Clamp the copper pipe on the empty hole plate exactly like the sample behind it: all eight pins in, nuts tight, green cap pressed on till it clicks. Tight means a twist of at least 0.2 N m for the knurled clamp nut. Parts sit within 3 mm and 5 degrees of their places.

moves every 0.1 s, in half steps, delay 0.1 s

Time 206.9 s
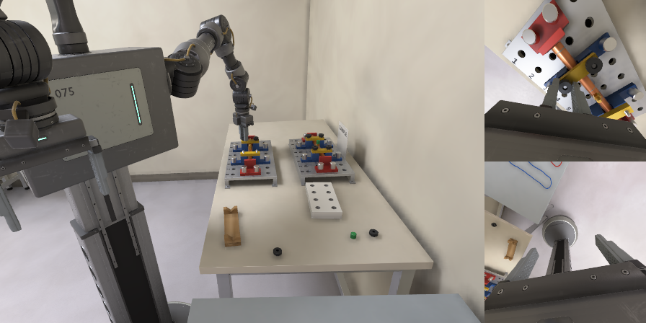C525 R430556337500600500429500429110e391484290 L493626577500600500549500413024e473502550

L499500498500628500500
L499500498500628500500
L500500500500624500500
L500500500500610500500
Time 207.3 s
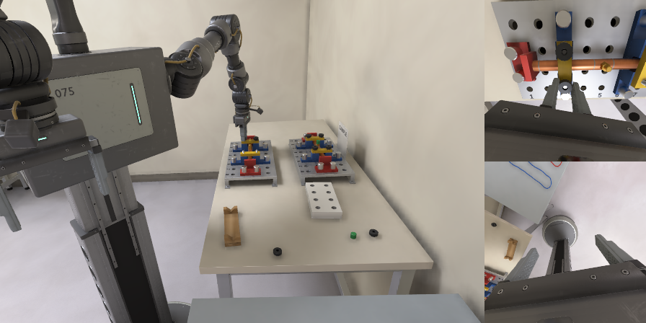C525 R430557337500600500429500429110e391484290 L493626577500600500463500407024e482500547

L498500501500584500515
L498500501500520500510e500500500
L498500501500456500500
L500498500500408500500
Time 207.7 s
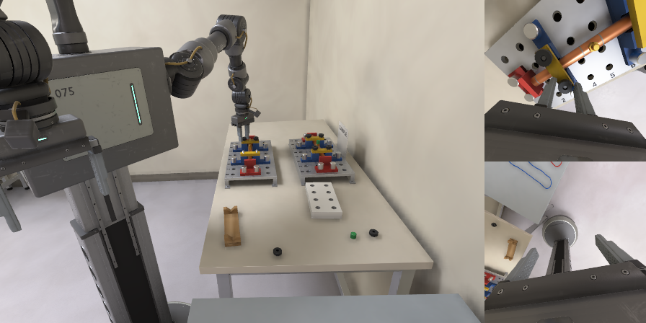C525 R430557337500600500429500429110e391484290 L493627577500600500431500428034e488501545

L500498500500386500500
L500500500500378500500
L500500500500376500500
L500500500500376500500
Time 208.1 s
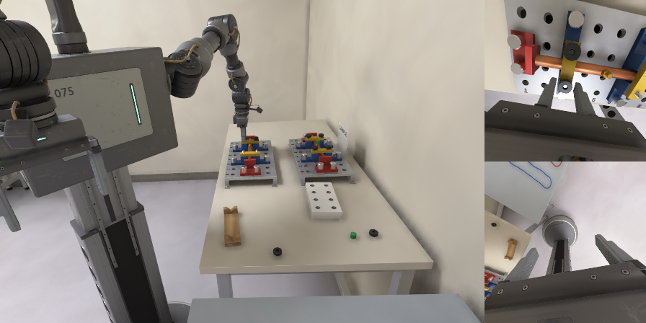C525 R430556337500600500429500429110e391484290 L493627577500600500504500400034e480501548

L500500500500376500500e449510514
L500500500501374502500
L500498500501374502500
L500498500500376500500
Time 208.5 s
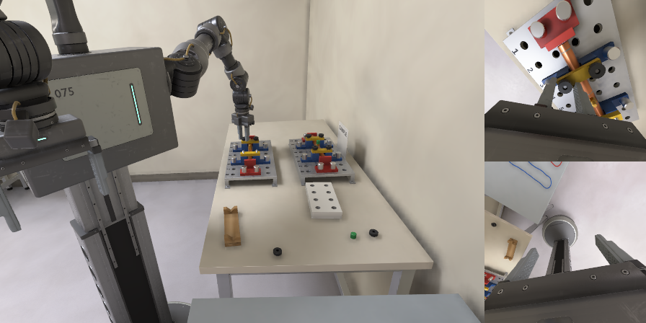C525 R430557337500600500429500429110e391484290 L493626577500600500572500431034e470503551

L500500500500376500500
L500500500500376500500
L499500498500376500500
L499500498500376500500
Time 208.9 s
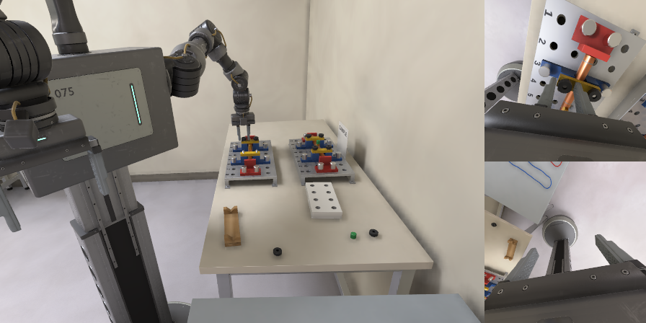C525 R430556337500600500429500429110e391484290 L493626577500600500597500523034e462507553

L500500500500376500500
L502500499500376500500
L500500500500376500500e466538506
L500500500498376501500
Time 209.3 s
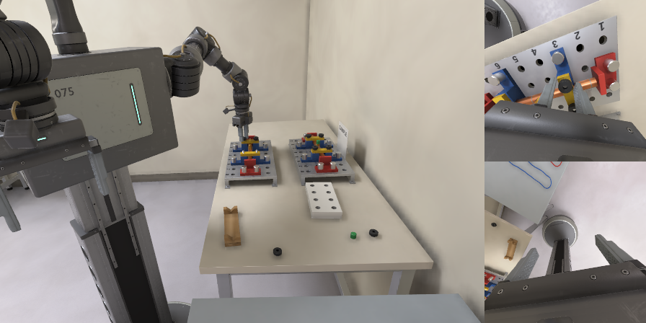C525 R430557337500600500429500429110e391484290 L493626577500600500545500590034e454512555

L498500501498378501500
L500500500500376500500
L500500500501374502500
L502500499500374500500e488522501
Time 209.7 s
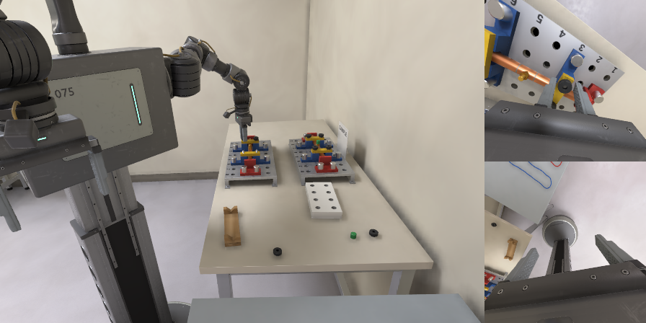C525 R430556337500600500429500429110e391484290 L493626577500600500459500591034e448520556

L500500500500380500500
L499500498500388500500
L500500500500404500500
L500500500500440500500
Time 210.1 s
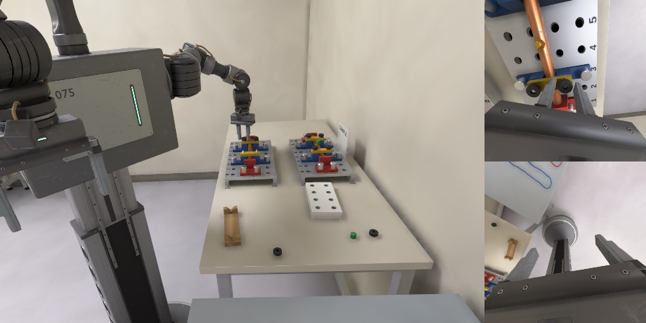C525 R430556337500600500429500429110e391485290 L493626577500600500405500532034e445525556

L500500500
hold
hold
hold
L498500501500536500484
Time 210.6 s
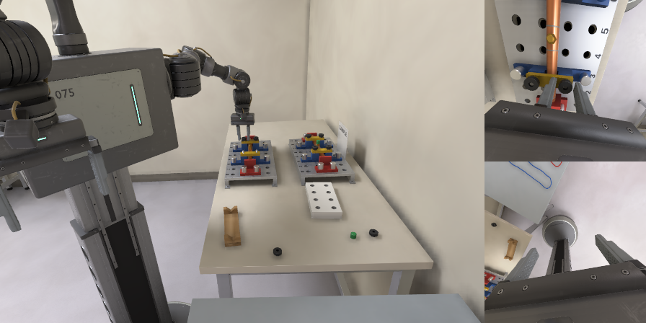C525 R430557337500600500429500429110e391485290 L493626577500600500401500514034e444528556

L500500500500572500500
L500500500500600500500
L500500500500612500500
L500500500500616500500
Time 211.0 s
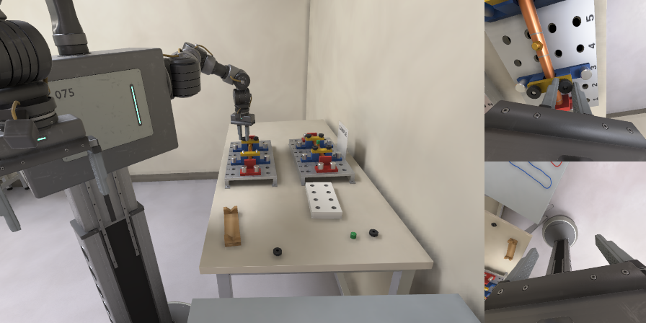C525 R430556337500600500429500429110e391485290 L493626577500600500415500553025e446524556

L500500500500616500500
L500500500500616500493
L500500500500616500500
L500500500501616502500
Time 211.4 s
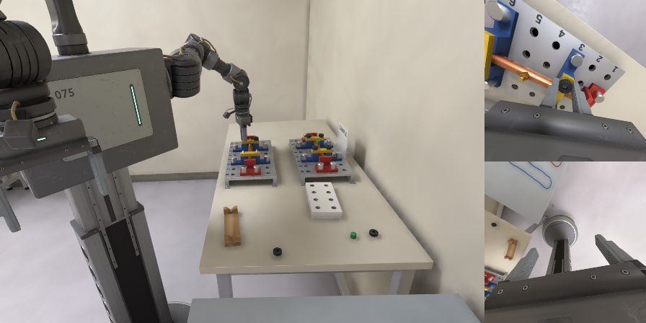C525 R430557337500600500429500429110e391485290 L493627577501600500482500598025e450517555

L500500500501616502500
L500500500500616500500
L500500500500616500500
L500500500500618500500
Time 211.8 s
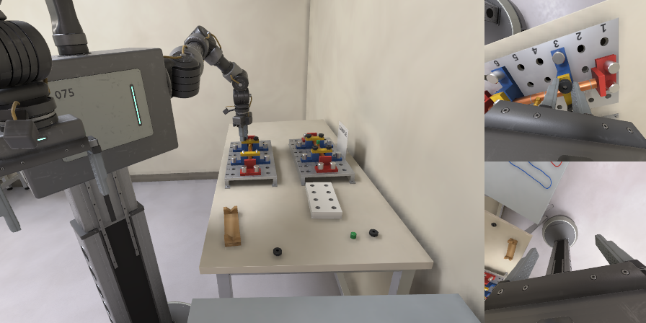C525 R430557337500600500429500429110e391485290 L493627577500600500559500580024e457511554

L500500500501616502500
L500500500501616502500
L500500500500618500500
L500500500500618500500
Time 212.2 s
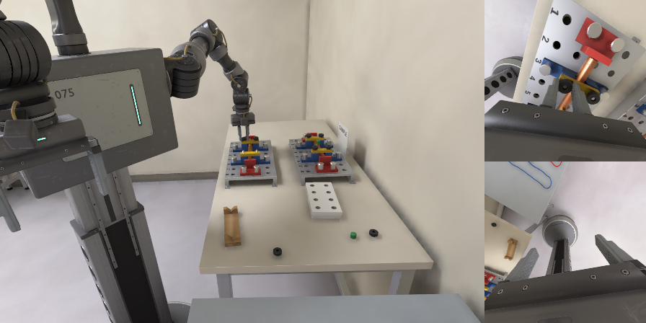C525 R430557337500600500429500429110e391485290 L493627577500600500598500521024e464505553

L500500500500614500500
L500500500500602500500
L500500500500586500500
L500500500500576500500
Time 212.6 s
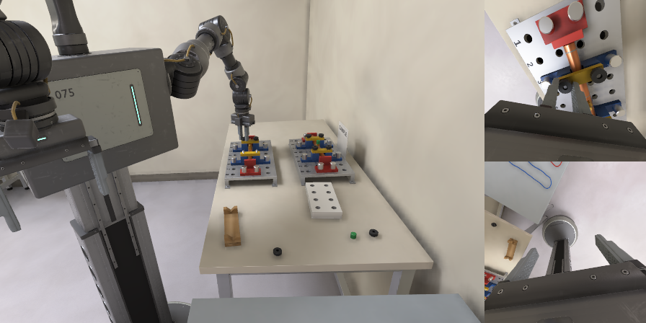C525 R430557337500600500429500429110e391485290 L493627577500600500577500436024e473502550

L500500500500574500500
L500500500500574500500
L500500500500574500500
L500500500500572500500
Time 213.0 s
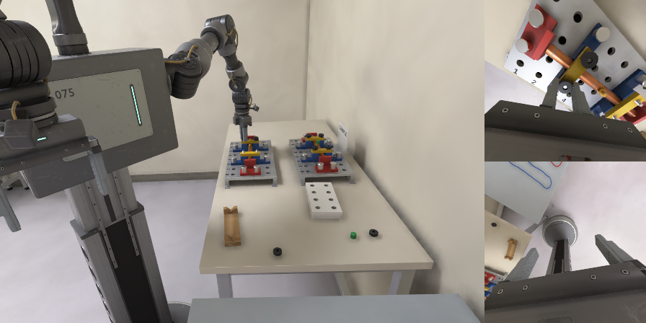C525 R430556337500600500429500429110e391485290 L493627577500600500534500406024e479501548

L500498500500574500500
L500498500500574500500
L500498500500572500500
L500498500500572500500
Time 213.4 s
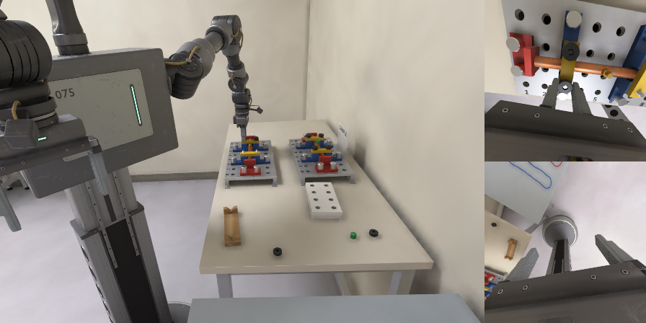C525 R430556337500600500429500429110e391485290 L493627577500600500489500401024e484501547

L500498500500574500500
L499498498500574500500
L499498498500570500500e517504496
L499500498500488500500e494498502
